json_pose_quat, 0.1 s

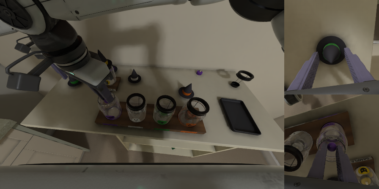R 345 126 1031, 13 -8 -99, 49 87 0, 21. L 543 389 958, -1 0 -100, -2 100 0, 59. Base. Head 0 52. Camera 145 0 1308, 61 0 -79, 0 -100 0
{"right": {"position": [0.345, 0.126, 1.031], "rotation": [0.071, 0.254, 0.964, -0.021], "gripper": 0.021}, "left": {"position": [0.543, 0.389, 0.958], "rotation": [0.003, 0.009, -1.000, -0.001], "gripper": 0.059}, "base": [0.000, 0.000, 0.000], "head": [0.000, 0.909]}

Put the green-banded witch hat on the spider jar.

{"right": {"position": [0.344, 0.126, 1.011], "rotation": [0.070, 0.254, 0.964, -0.021], "gripper": 0.019}, "left": {"position": [0.543, 0.389, 0.941], "rotation": [0.002, 0.009, -1.000, 0.000]}, "head": [-0.002, 0.907]}
